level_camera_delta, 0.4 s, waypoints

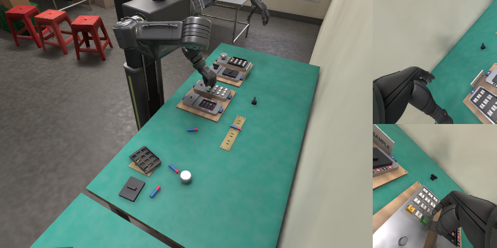R 119 698 952, 2 100 -2, 87 -2 -50, 7, tips 13 26 104, 13 54 105, 6 37 59, -8 34 52, -18 34 47. L 384 499 1268, 0 100 0, -79 0 62, 81, tips 13 10 103, 18 -89 104, 3 -90 105, -11 -90 102, -24 -88 86. Base. Camera 763, 0 72 70, 100 0 0

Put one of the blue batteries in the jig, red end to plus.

R500462500500500500501t500499500i500500500m499500503r500500502l500500501 L500500500 B500500500
